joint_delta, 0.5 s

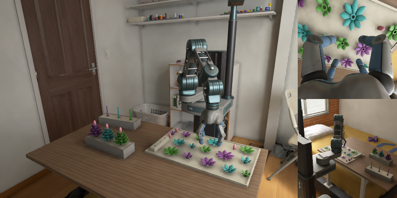R joints 7 -49 27 104 0 49 -19, 513 238 89, -1 -1 -100, 48 88 -1, 92, tips 0 -56 157, 56 0 157, 0 56 158, -56 0 157. Torso joints 584. Base. Camera 1450 539 601, -78 -55 -30, -57 82 -4

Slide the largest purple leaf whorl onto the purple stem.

R420534606403498484537501t500500500m500500500 B500500500
